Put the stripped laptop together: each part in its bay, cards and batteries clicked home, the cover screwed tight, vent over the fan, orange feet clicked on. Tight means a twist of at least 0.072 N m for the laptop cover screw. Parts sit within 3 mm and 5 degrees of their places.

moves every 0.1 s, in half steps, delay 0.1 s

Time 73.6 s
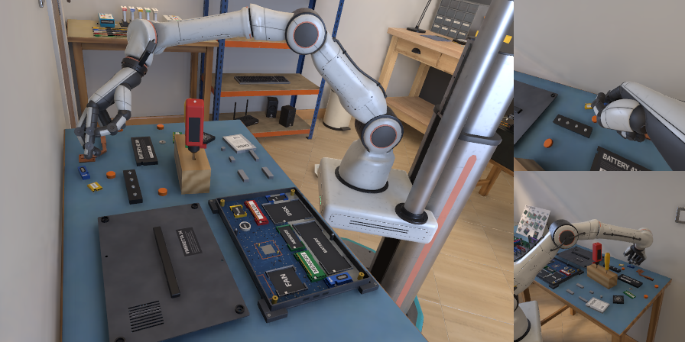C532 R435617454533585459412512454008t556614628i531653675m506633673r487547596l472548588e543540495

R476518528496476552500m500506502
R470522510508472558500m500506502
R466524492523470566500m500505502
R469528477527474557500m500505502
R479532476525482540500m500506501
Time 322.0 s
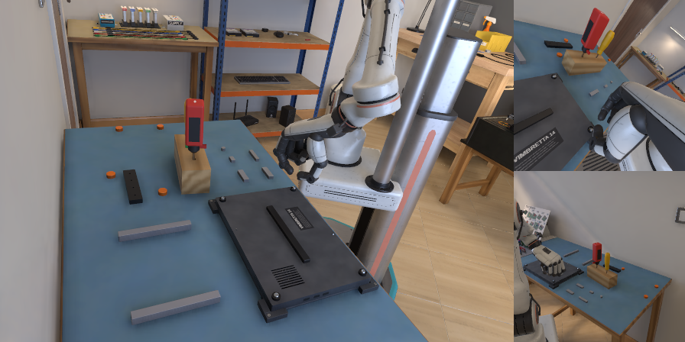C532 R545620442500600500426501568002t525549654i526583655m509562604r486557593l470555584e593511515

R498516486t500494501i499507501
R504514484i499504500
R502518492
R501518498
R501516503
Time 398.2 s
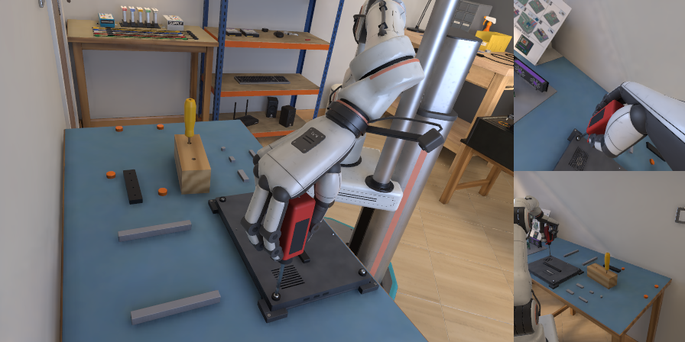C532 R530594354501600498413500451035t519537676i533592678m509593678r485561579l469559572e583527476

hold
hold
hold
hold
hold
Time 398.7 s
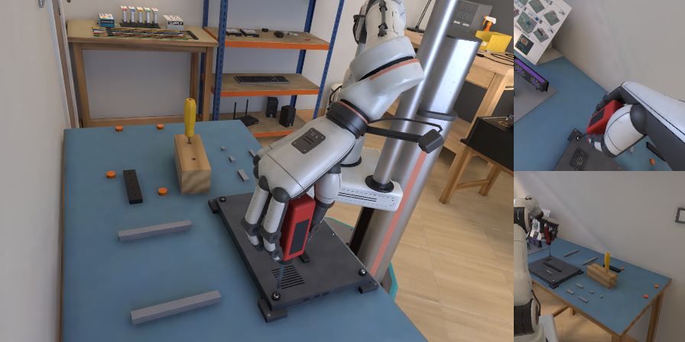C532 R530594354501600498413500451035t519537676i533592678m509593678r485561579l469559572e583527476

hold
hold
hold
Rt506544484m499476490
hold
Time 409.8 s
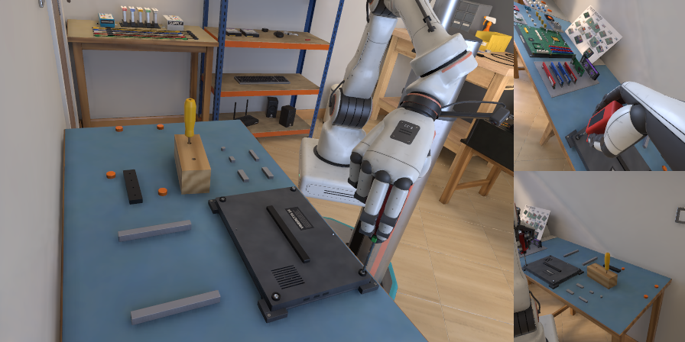C532 R574595373501600500442500419035t522536677i533592678m510593678r485561579l469559572e595513506

R501490503498480499500
R501490503498480499500t505546483m498479491
R501490503499482497500
R499498502501484498500t501546483i498478493m499481491
R499496502500484500500
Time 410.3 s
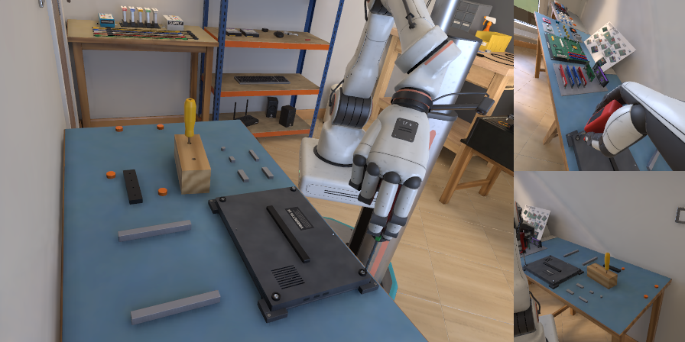C532 R575594373501600499460500408035t528536677i533593678m508590678r485561579l469559572e594512508

R499494502500484500500
R499488502498486499500t500546483
R499484502498490499500
R501486503
hold
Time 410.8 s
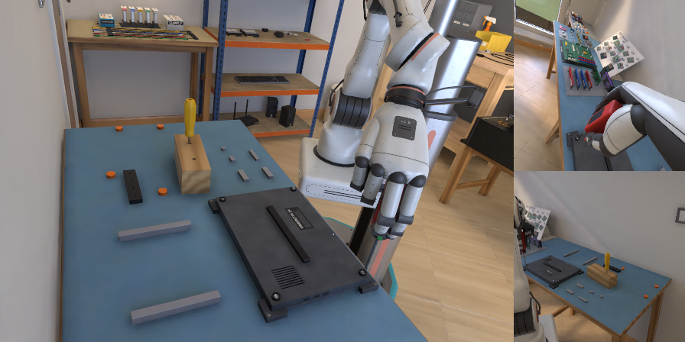C532 R575592373501600500473500404035t526536677i534593678m509591678r485561579l469559572e593512508

Rt500545483
hold
R497496505
R491488522
R482480545500504500500
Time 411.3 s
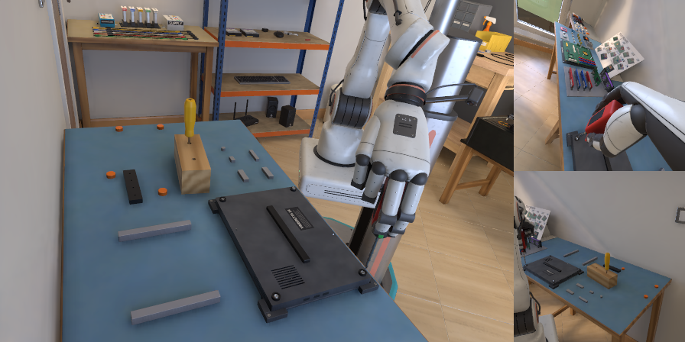C532 R575592373501600500473500404035t524536677i534593678m509592678r485561579l469559572e593512509

R470478568500508500500
R462486582501510498500
R460492592501514498500t501545483i497479493
R459494593502516501500
R458494595504518502500
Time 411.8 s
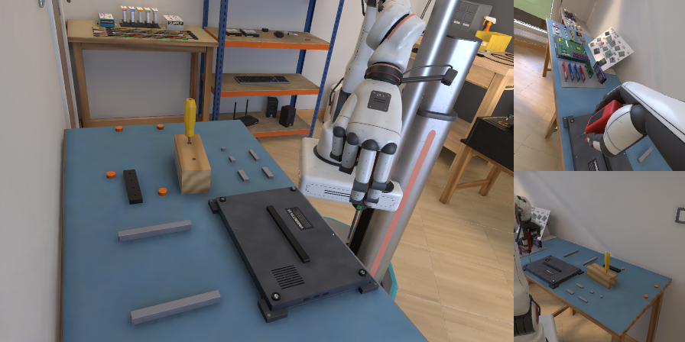C532 R567588391502600498465499406035t523536676i534593678m509592678r485561579l469559572e595510525

R458492595504518502500
R458494595502518501500
R459494598503518499500
R460494596504518500500
R458494595504516502500t501544483m498478490
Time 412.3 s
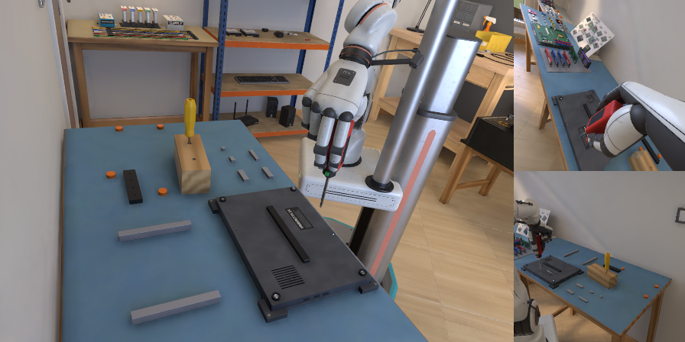C532 R556587417502600498450499413035t522536676i533593678m509593678r485561579l469559572e603513546

R460498587504514502500
R465502577504510500500
R474510559504506500500
R482516540502504501500
R492512520
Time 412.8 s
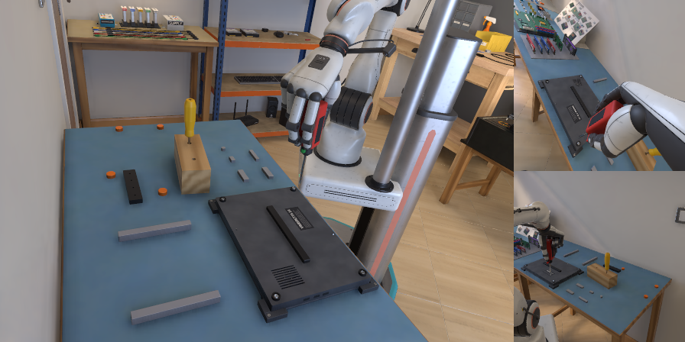C532 R547588438502600498441500419035t521536676i533593678m508593678r485561579l469559572e614518558

hold
hold
R499496502502500501500
R499498502502500501500
hold
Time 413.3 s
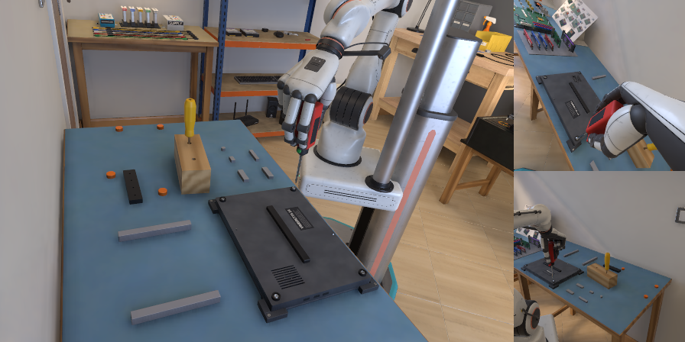C532 R546590440501600499440500420035t521536676i533593678m508593678r485561579l469559572e615519558

hold
R499504502
R497512501
R497514501
R499510502498500499500
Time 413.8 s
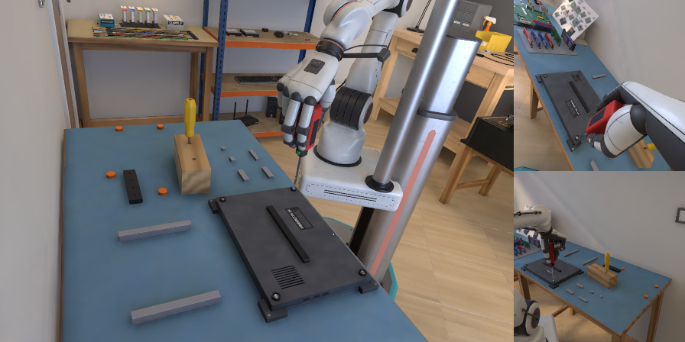C532 R546592440501600500440500420035t521536676i533593678m508593678r485561579l469559572e615518558

R501506503
R501504503
R499502502
hold
hold
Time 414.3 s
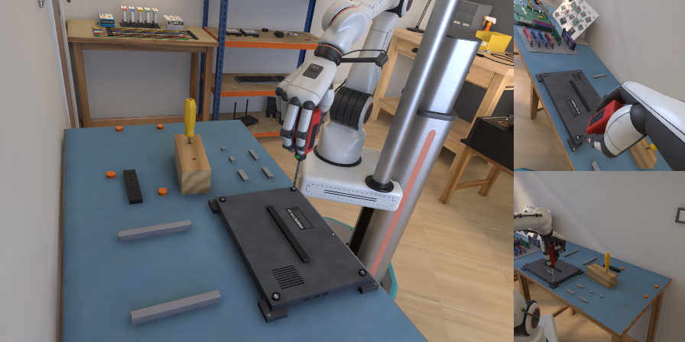C532 R546594440501600499440500420035t521536676i533593678m508593678r485561579l469559572e615518558

R501506503
R501512503
R501516503
R501520503
hold
R501520503t506544484i498479493m500478491
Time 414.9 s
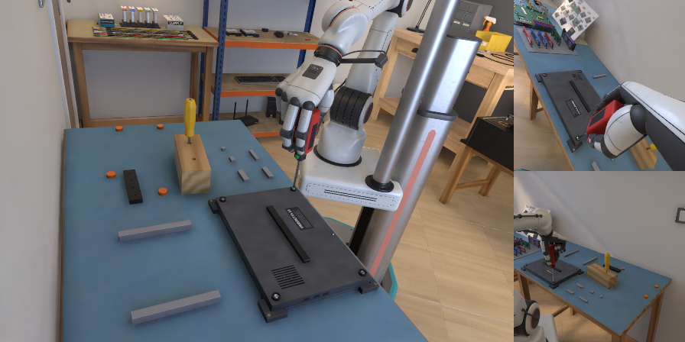C532 R546594440501600498440499420035t520536676i533592678m508593678r485561579l469559572e615518558

hold
hold
hold
hold
hold
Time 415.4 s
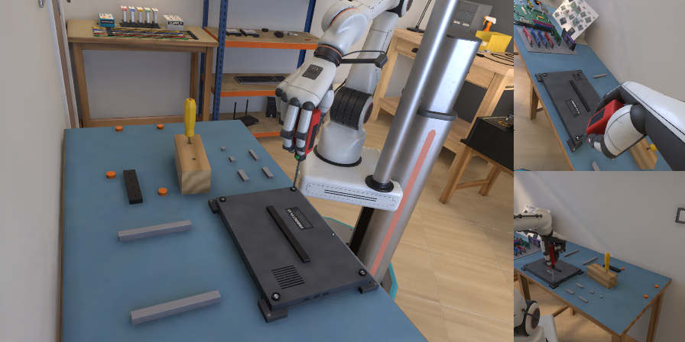C532 R546594440501600498440499420035t521536676i534592677m509593678r485561579l469559572e615518558

hold
hold
hold
hold
hold
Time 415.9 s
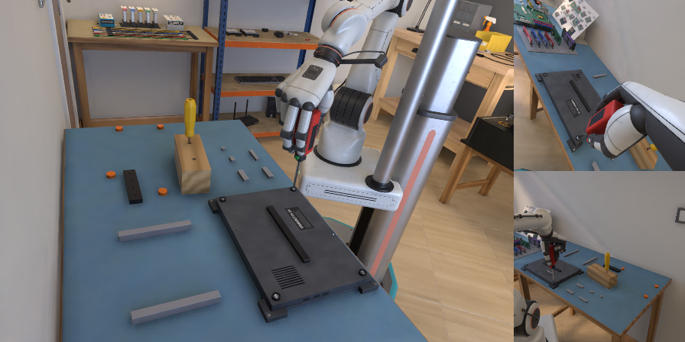C532 R546594440501600499440499420035t521536676i534592677m509593678r485561579l469559572e615518558

R501516503
hold
hold
hold
hold
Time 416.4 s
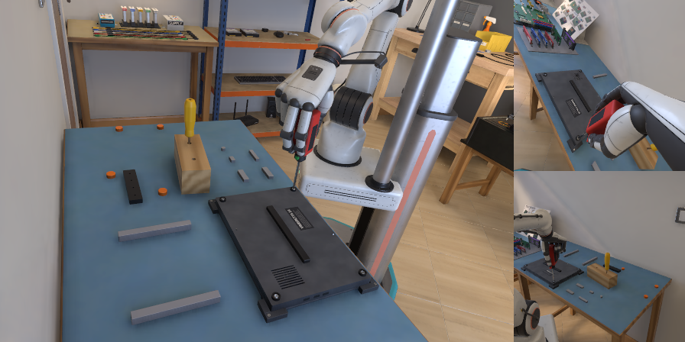C532 R546595440501600499440500420035t521536676i534592677m509593678r485561579l469559572e615518558

hold
hold
hold
hold
hold
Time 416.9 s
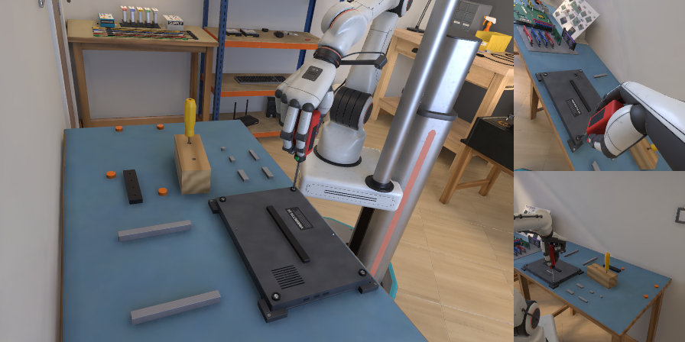C532 R546595440501600499440500420035t520536676i534592677m509593678r485561579l469559572e615518557

hold
hold
Rt510544484i497481494m498476490
hold
Rt514545484
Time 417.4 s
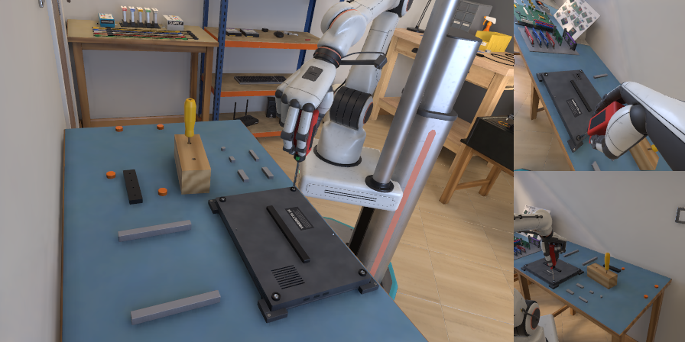C532 R546595440501600498441499419035t514536676i534590677m510594678r485561579l469559572e615518558

hold
Rt517546484i497484494
hold
R498510504502502501500
R498504504502492501500t518546483
R500496504502480501500
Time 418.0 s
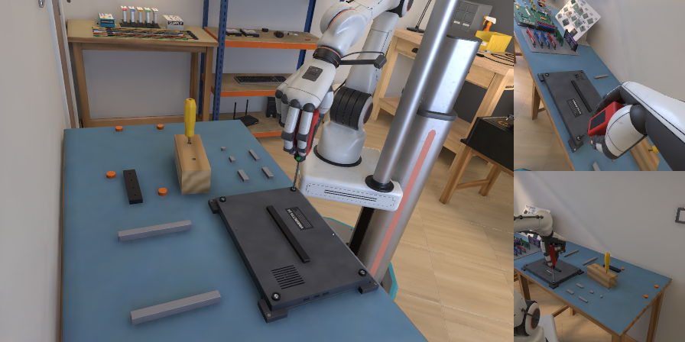C532 R546595440501600498442499418035t514536676i534589677m510594678r485561579l469559572e615518557

R501494503502472501500
R499492502500472500500
R499492502498474499500t512546483i497480493
R499492502498478499500
R502492501500480500500
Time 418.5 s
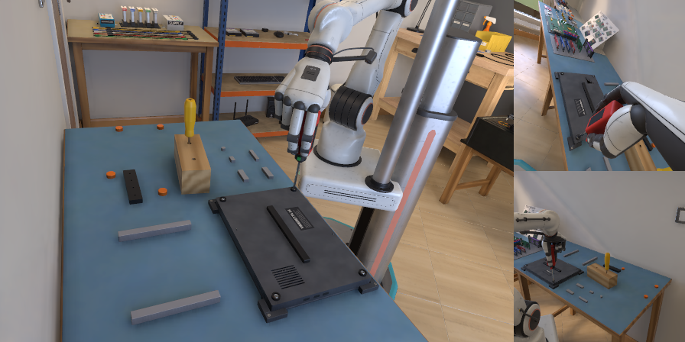C532 R546595440501600499465500406035t524536676i534592677m509592677r485561579l469559572e617517553

R500492500501482498500t505546483i497478493m499480491
R499494502501482498500
R498498504498482499500t501546483m499481492
R501496503498482499500
R501492503500484500500
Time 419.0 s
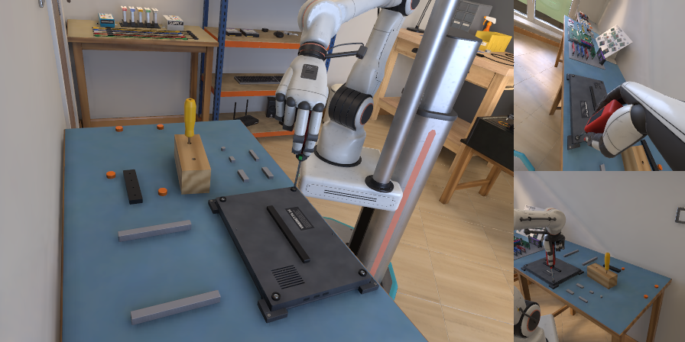C532 R546594440501600500483500402035t527536676i533593678m508591677r485561579l469559572e616515548

R502488501501488498500
R501486503501490498500t501545483
R499490502
R499494502
Rt501545483
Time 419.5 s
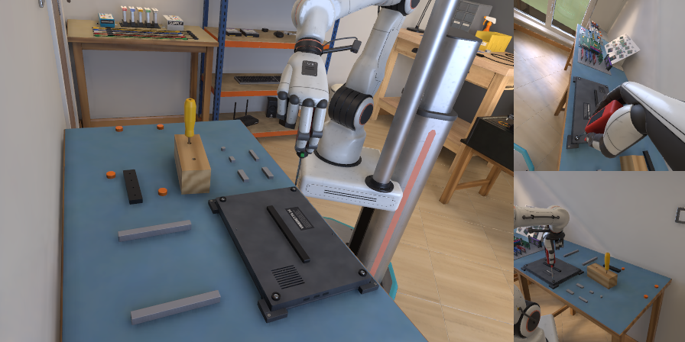C532 R546592440502600500494500400035t525536676i533593678m508591678r485561579l469559572e615515546

hold
R496496503t500545483
R478484504500506500500
R456474507500514500500
R438472506500524500500
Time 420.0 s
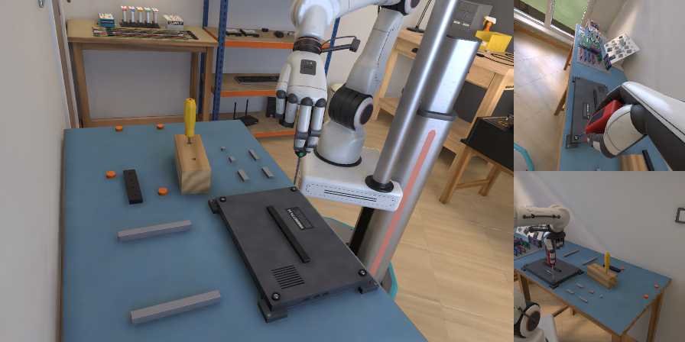C532 R544591440502600500492500400035t523536676i533593678m508592678r485561579l469559572e615514545

R428478508500532500500
R428482508500536500500
R435482509499538502500t501545483i497479493m500479490
R440484507501538503500
R440484507501538503500
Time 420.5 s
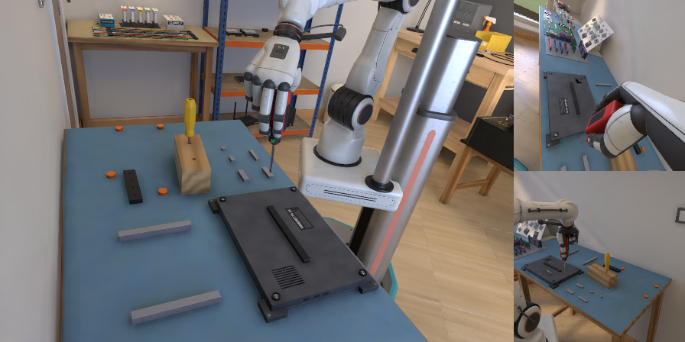C532 R527586442503600499464500407035t522536676i533593678m509592678r485561579l469559572e612513540

R441486506501538503500
R444486507501538503500
R444486507501538503500
R443484507500538504500
R443486507501538503500
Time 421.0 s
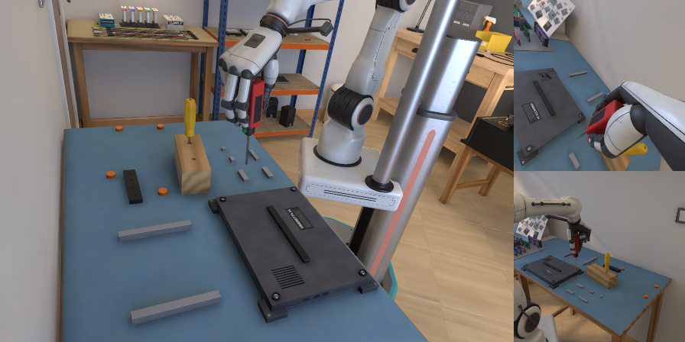C532 R511582444503600499433501425035t521537676i533593678m510593678r485561579l469559572e608512537

R443484507501536503500
R440486507501536503500
R436484507501536503500
R429486506501536503500
R427488507501534503500
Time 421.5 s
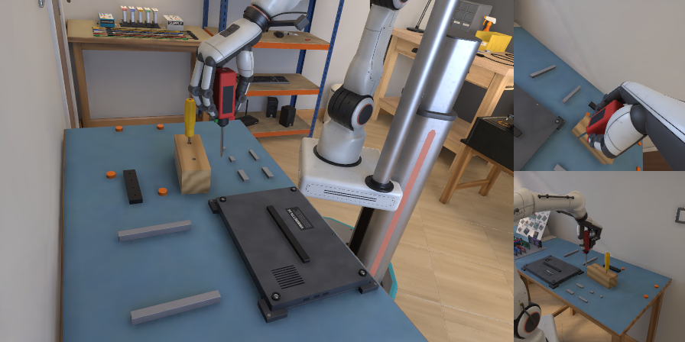C532 R494579446502600498412501452035t520537676i533593678m510593678r485561579l469559572e601511531

R438500506501526503500
R456510507501516503500t503544484m498477490
R478508504
hold
hold
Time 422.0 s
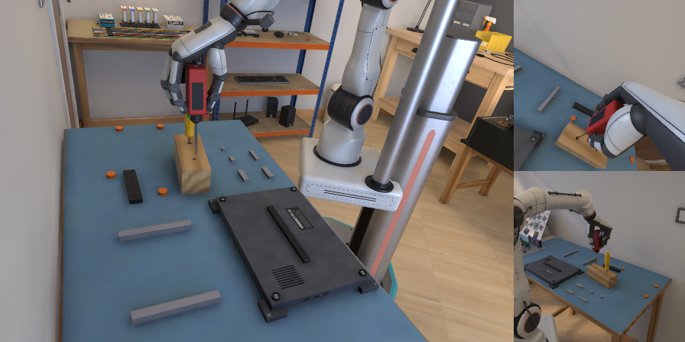C532 R480580447502600498404501471035t520537676i533593678m509593678r485561579l469559572e592511524

hold
hold
hold
R504496502
hold
hold
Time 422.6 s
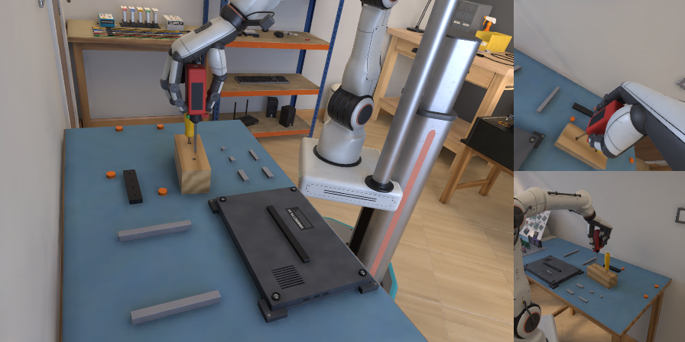C532 R480580447501600498404500471035t520537676i533593678m508593678r485561579l469559572e593510525

hold
R501508503
R501518503
R501520503
R501514503
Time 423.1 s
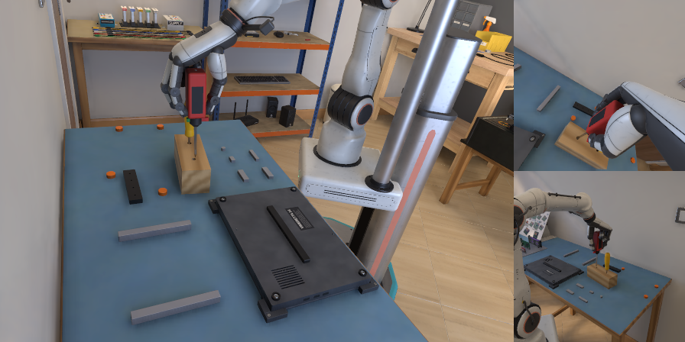C532 R480583447501600499404500471035t520537676i533593678m508593678r485561579l469559572e593510525

R502512501499500502500
R502510501
R502504501
hold
hold
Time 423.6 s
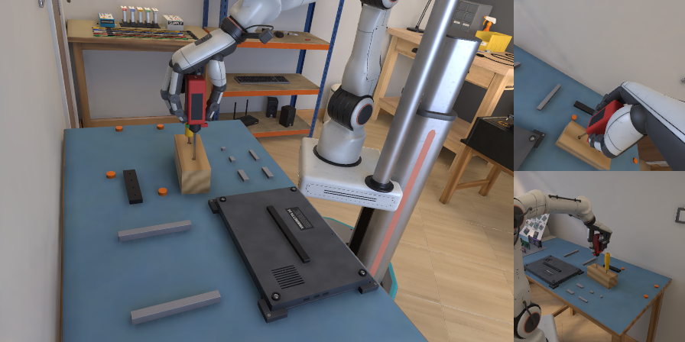C532 R480586447500600498404499471035t520537676i533593678m508593678r485561579l469559572e593510525

R501512503
R501526503
R503540504
R503560504t506544484
R504572505
